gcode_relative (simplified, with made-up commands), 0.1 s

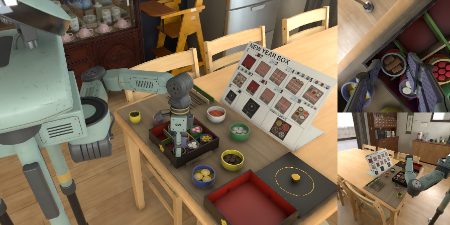R 519 64 774, -7 -14 -99, 46 88 -15, 49. Base. Camera 241 -670 1523, 25 76 -60, 94 -34 -3

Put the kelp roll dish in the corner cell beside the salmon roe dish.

G91 G1 X-0.5 Y1.3 Z1.1 A-1.3 B0.7 C0.0 S49.3
